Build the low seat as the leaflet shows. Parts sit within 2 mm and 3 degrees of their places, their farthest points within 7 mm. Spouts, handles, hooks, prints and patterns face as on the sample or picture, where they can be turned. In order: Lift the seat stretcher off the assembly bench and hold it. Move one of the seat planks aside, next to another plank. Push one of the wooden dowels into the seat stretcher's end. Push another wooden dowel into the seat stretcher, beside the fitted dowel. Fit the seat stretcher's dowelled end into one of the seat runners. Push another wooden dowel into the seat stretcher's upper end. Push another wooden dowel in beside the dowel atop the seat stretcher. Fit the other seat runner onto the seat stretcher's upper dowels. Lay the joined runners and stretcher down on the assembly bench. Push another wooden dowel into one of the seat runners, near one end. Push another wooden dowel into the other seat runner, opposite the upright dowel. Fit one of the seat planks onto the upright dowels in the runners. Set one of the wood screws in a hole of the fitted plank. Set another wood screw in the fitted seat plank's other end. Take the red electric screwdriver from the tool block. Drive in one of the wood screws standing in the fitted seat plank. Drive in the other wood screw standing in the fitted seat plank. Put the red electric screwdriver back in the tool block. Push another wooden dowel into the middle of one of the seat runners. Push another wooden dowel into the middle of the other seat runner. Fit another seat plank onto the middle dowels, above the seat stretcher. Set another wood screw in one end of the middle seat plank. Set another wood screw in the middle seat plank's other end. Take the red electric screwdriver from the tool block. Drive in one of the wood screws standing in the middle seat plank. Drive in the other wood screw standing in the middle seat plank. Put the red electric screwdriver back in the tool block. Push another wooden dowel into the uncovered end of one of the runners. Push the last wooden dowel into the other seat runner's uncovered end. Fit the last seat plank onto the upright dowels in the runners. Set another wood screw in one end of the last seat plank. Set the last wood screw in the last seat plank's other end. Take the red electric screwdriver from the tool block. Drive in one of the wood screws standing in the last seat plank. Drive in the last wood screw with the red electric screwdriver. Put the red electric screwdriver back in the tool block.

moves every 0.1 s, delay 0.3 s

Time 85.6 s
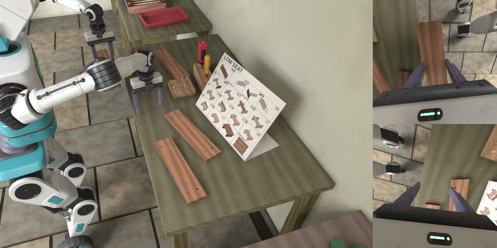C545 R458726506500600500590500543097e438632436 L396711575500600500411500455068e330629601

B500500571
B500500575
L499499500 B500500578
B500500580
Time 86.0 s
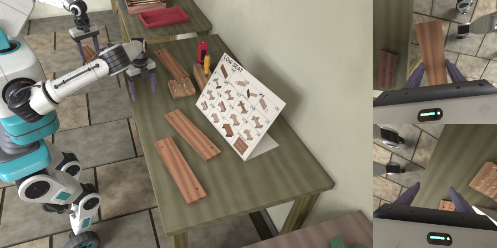C545 R449726531500600500580500560097e443632458 L375711586500600500422500438068e305629599

B500500580
B500500579
R500500500 B500500578
B500500575
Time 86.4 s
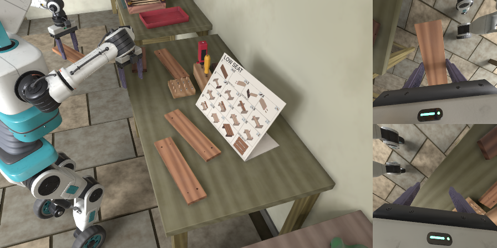C545 R433726555500600500566500575097e442632485 L349711593500600500436500423068e275629590

B500500571
B500500566
B500500560
B500500553
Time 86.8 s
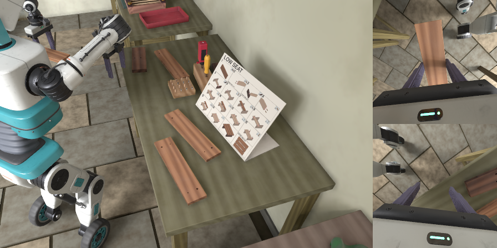C545 R410726577500600500546500589097e435632512 L319711595500600500456500410068e248629574

B500500546
R501500499 L501499500 B500500538
B500500529
B500500520
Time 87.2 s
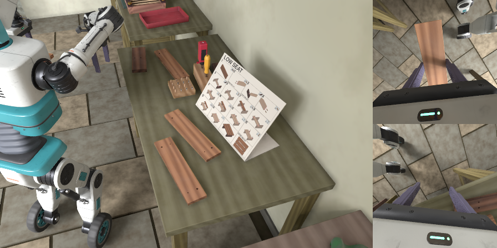C545 R389726591500600500528500596097e426632531 L296711591500600500474500403068e230629557

R501500500 L501500500 B500500511
L501500500500501500500 B502500504
R501500500 B507500500
L501499501 B516500499
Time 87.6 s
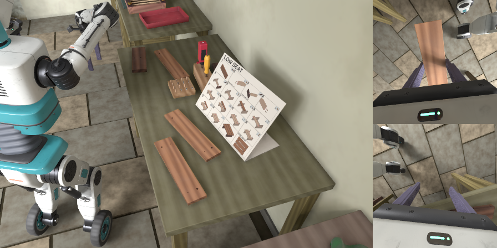C545 R377726596500600500519500598097e420632540 L285711587500600500484500401068e223629548

B526500499
B535500500
B542500500
B549500500
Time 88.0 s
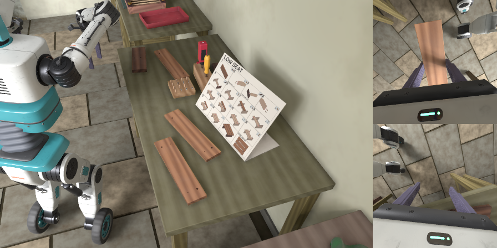C545 R377726599500600500519500598097e420632544 L285710590500600501483501401068e223629550

B555500500
B560500500
B564500500
B567500499
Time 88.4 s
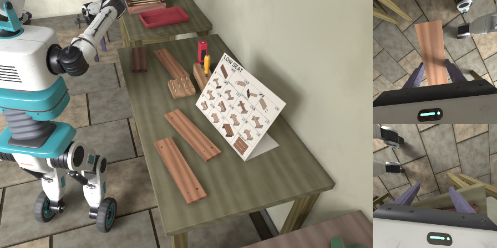C545 R380726617500600500519500598097e423632561 L289711608500600500483500401068e226629568

B568500499
B568500500
B567500500
B565500500
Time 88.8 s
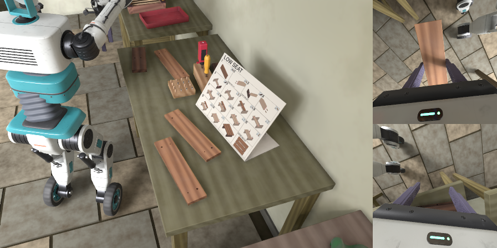C545 R385726644500600500519500598097e428632589 L293711635500600500483500401068e231629596

B562500499
B558500499
B552500500
B545500500
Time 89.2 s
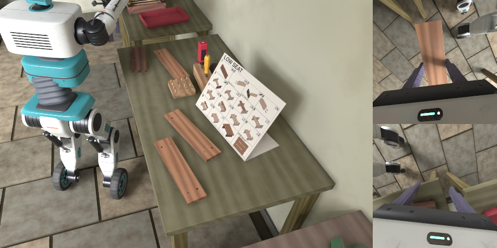C545 R391726677500600500519500598097e433632618 L299711668500600500483500401068e236629625

B538500500
B530500500
B521500500
B512500500
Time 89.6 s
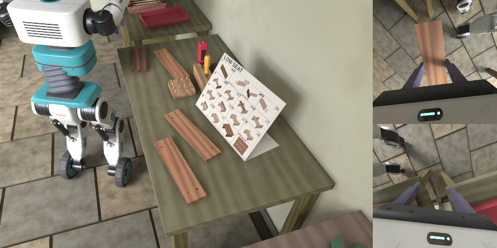C545 R395726699500600500519500598097e437632641 L303711690500600500483500402068e240629649

B505500499
B501500493
B500500484
B501500473
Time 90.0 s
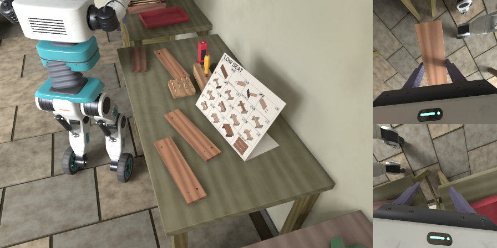C545 R396726707500600500519500598097e439632651 L304711698500600500483500402068e242629659

R501500500 B503500464
L501499500 B504500455
R501500500 B504500447
L501499500 B504500440
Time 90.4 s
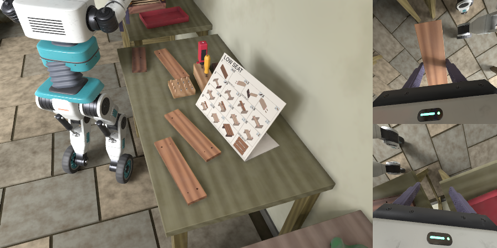C545 R404726704500600500525500597097e442632647 L312711701500600500477500403068e246629664

R501500499 B504500434
B504499428
B505499424
L501499499 B505500422
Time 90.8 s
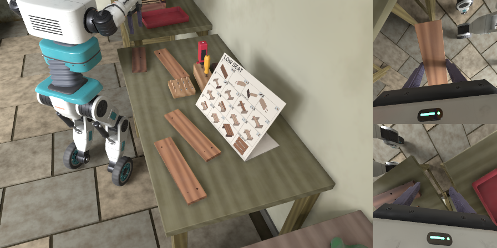C545 R421726696500600500539500592097e452632633 L330711706500600500463500407068e261629680

B505500421
B505500422
L500499500 B505499423
B504499426
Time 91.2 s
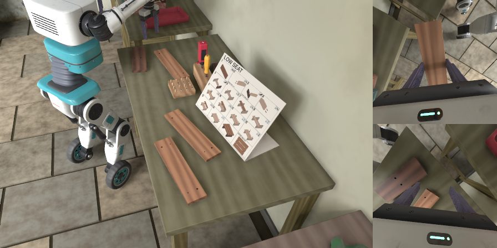C545 R449726675500600500561500579097e462632609 L364711709500600500440500420068e286629700

B504500430
B504500435
B504500441
B503500449
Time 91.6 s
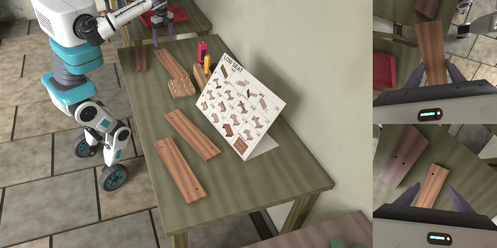C545 R469726651500600500578500563097e466632583 L393711704500600500423500436068e317629713

B503500457
B502500466
R500500501 L499500501 B501500476
B501500486
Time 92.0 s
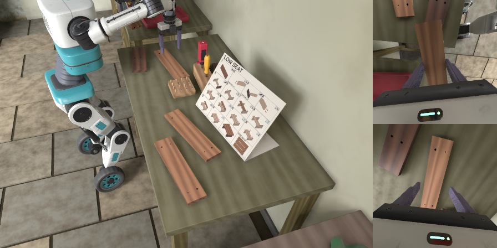C545 R480726630500600500587500548097e464632563 L414711695500600500413500450068e342629718

R499499501 L498499501
hold
L500499500
hold
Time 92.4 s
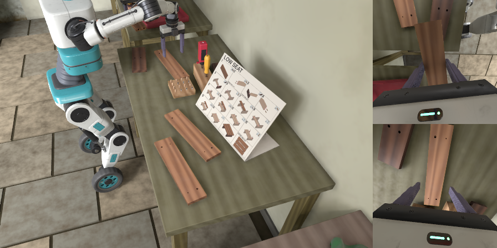C545 R482726622500600500590500543097e463632555 L421711692500600500410500456068e352629719

R500500500
hold
hold
R499515501500499500500
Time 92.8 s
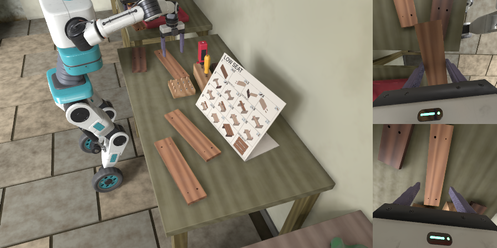C545 R482726623500600500590500543097e463632555 L421711692500600500410500456068e352629719

R498528501500498500500
R499521501
R500506501
hold
hold
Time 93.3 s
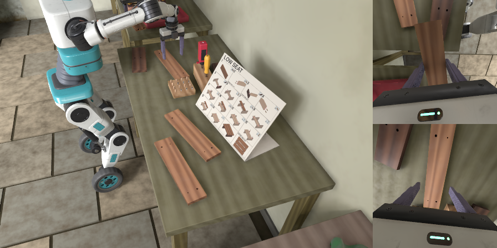C545 R482732623500600500590500544097e463635557 L421711692500600500410500456068e352629719

hold
R500508499
R500517499
R500525500
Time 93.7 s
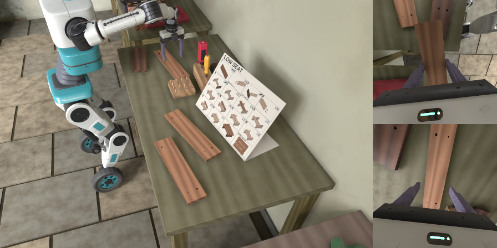C545 R482734624500600500590500544097e464636557 L421711692500600500410500456068e352629719

R499527500
R499526500e503520500
R500521500e503519499
R500512500
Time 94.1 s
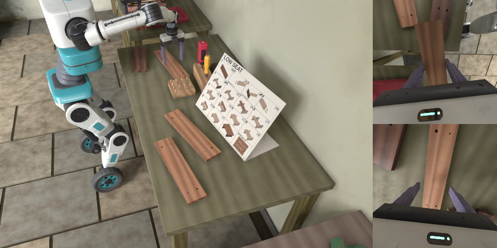C545 R482739623500600500590500544097e464640558 L421711692500600500410500456068e352629719

hold
hold
R500500500501500500469
hold
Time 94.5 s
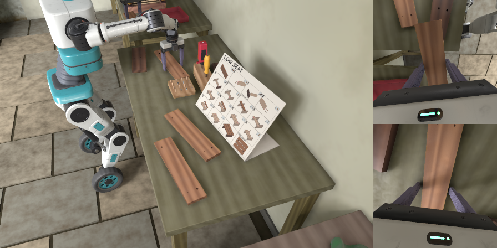C545 R482749623500600500590500544097e465647559 L421711692500600500410500456068e352629719

R500500499500500500500
hold
hold
R500500500
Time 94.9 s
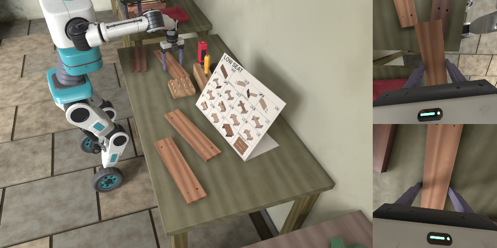C545 R482749623500600501590500544082e465647558 L421711692500600500410500456068e352629719

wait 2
R500491500
R500480499
R499465497
R498456492
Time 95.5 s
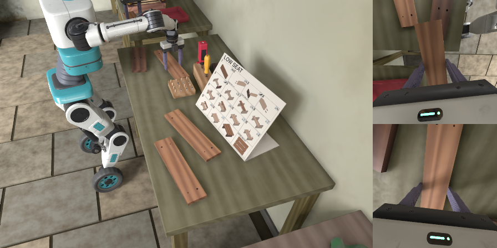C545 R482749623500600500590500544079e465647558 L421711692500600500410500456068e352629719

R495460482500501500500
R492471472
R490484462500502501500
R488493454500502501500e497486456
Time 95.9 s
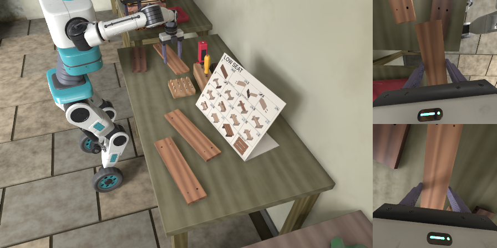C545 R481736621501600500590499544079e465639554 L421711692500600500410500456068e352629719

R487498451500502501500e497496451
R487499451500502501500e496506448
R487499450500503501500e493513447
R487499450e488514445
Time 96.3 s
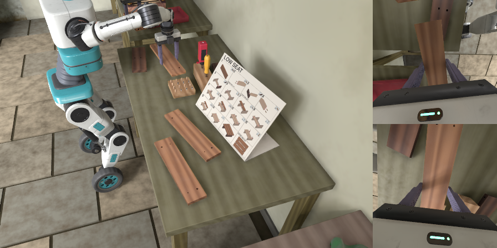C545 R476728603501600501591499542079e464631537 L421711692500600500410500456068e352629719

R487499450500502500500e483513447
R487500451500502500500e479519447
R487504451499502501500e476524449
R488508451499503501500e471528451
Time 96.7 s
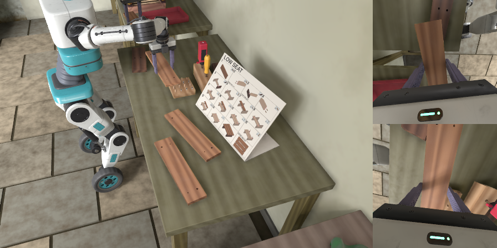C545 R471728581500600501592499539079e461635513 L421711692500600500410500456068e352629719

R488511452
R487513452500502501500
R487514453500503500500
R488514452
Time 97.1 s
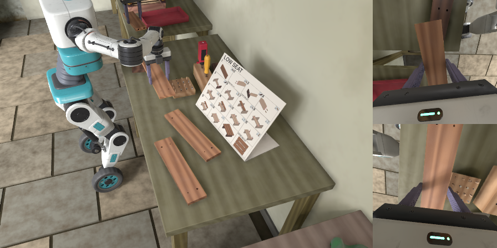C545 R465731559500600501594499535079e449645490 L421711692500600500410500456068e352629719

R488514452499502501500
R487514452500503501500
R488514453
R488514456500502500500
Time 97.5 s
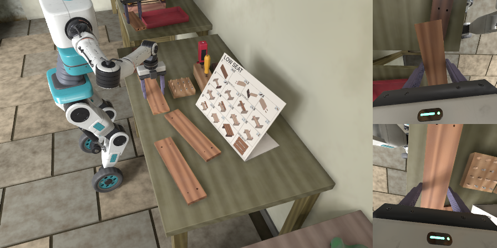C545 R460737538500600501594499533079e430657473 L421711692500600500410500456068e352629719

R491514468499502500500
R496514481
R499514492
R499513498
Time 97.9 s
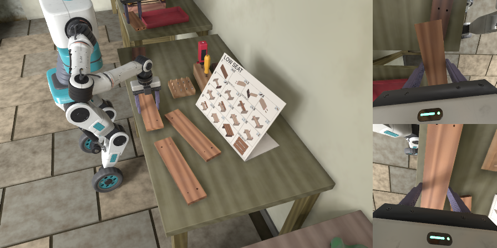C545 R454744519500600501595500530079e406665464 L421711692500600500410500456068e352629719

R500507500
hold
hold
R499502500500500500517
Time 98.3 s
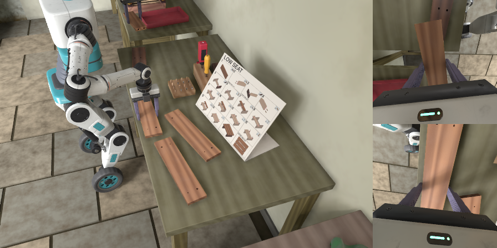C545 R454749515500600501596500530080e402665463 L421711692500600500410500456068e352629719

hold
hold
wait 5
R500499500 L501499499
R500492500 L503499493496500498500
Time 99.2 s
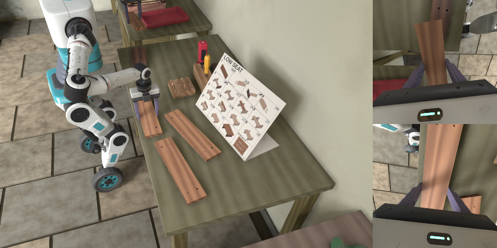C545 R454750516500600501596500530085e402665463 L421711692500600500410500456068e352629719

R500483500 L507500486492501497500
R500471501 L511501478487501495500
R502466503 L515501472484501493500
R507473514e517499503 L516501469483501493500
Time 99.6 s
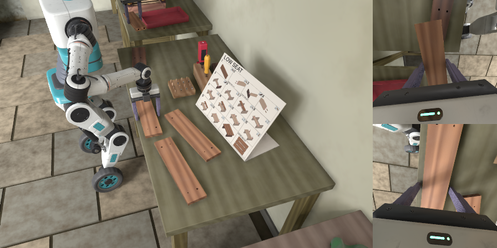C545 R454748515500600500596500530096e402665463 L422711691501600498410500456068e352630719

R513484528500500501460e537494506 L516500469482502493500
R518493538500500501460e552487512 L516500469482502492500
R520498543500500500460 L516500470482501492500
R520500544 L515499470482501493500
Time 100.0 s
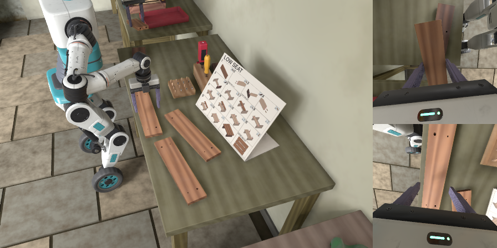C545 R455736518500600501596499529096e403665463 L427711679509597476409498458068e351635721

R520500544501500500460 L516498470482501493500e505517502
R521499545501500500460 L515498469482502493500e504517502
R521499545501500499460 L515498470482502492500e506519501
R520499544 L515498471482501492500
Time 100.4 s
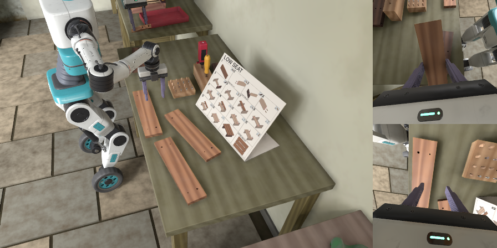C545 R463734536499600500596501529060e427658471 L434712666519585451408497460068e351642723

R520499544e535485540 L515498471482501493500
R521499544500500500500 L515498470483501493500
R520498542 L514497471483501493500
R514499532 L513497472482502493500
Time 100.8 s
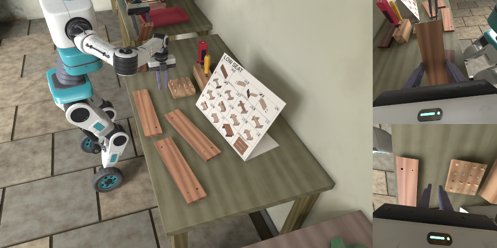C545 R472734556500600500596500529016e447651486 L441711652526566429407497464068e354651723

R509499520 L513497473482502493500
R504500509 L514498472482501493500
L514499472482501493500
L513504472482501493500
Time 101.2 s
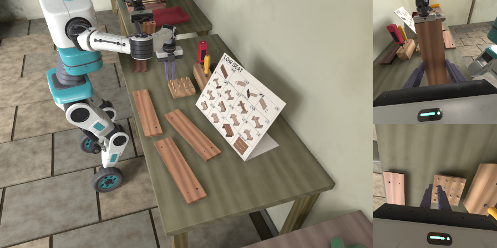C545 R480733573499600499596501529016e459646504 L448710640529542414406497467068e359664722

L513510474484501493500
L510517481488501495500
L506521489493500497500e509524483
L502520495497500498500e505514489
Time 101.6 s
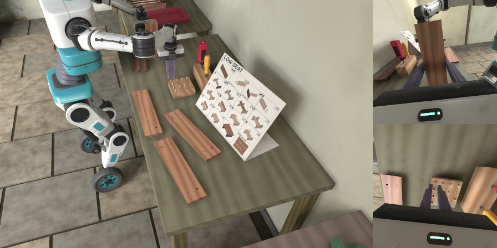C545 R481733575500600500596500529016e460646506 L454710627530514406405499469068e365682715

L500516498e502508493
L500508500500500500500e501503497
hold
hold
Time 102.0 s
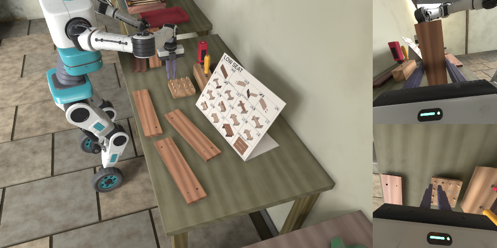C545 R481733575500600500596500529016e460646506 L457719622530500404405500470068e369694707

hold
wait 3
R500503502
R499507504
R498510505
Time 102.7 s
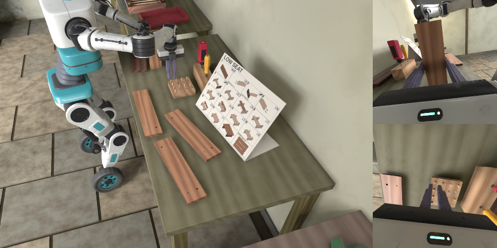C545 R481733575500600500596500529016e460646506 L457720622530499404404501470068e369695706

R498512505
R499513503
R499512501
R499507500
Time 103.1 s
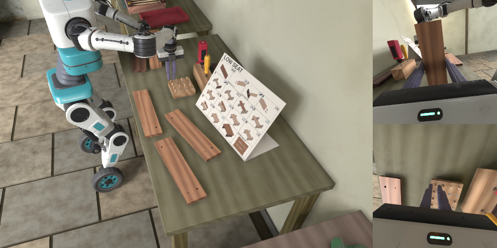C545 R481737577500600500596500529016e461647507 L457720622530499404404501470068e370695706

hold
hold
R500500500500500500483
hold
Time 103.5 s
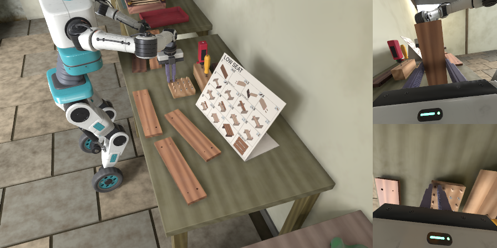C545 R480741577500600500596500529016e462649509 L457720622530499404404501470068e369695706

hold
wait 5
R501492500
R500483501
R497474505
